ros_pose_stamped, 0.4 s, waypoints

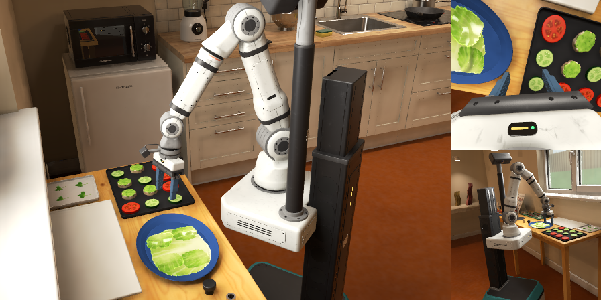R 309 283 75, 6 14 -99, 94 -33 1, 68. Base. Camera -535 1289 870, 47 -76 -45, -85 -52 -1
pose: {position: {x: 0.3085, y: 0.2827, z: 0.0748}, orientation: {x: -0.813, y: -0.577, z: -0.068, w: 0.041}}
gripper: {position: 0.0684}
base: {forward: 0.0000, left: 0.0000, turn_left: 0.000}

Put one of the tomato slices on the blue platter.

pose: {position: {x: 0.3570, y: 0.2025, z: 0.0736}, orientation: {x: -0.767, y: -0.641, z: -0.023, w: 0.016}}
gripper: {position: 0.0711}
base: {forward: -0.0001, left: 0.0000, turn_left: 0.000}
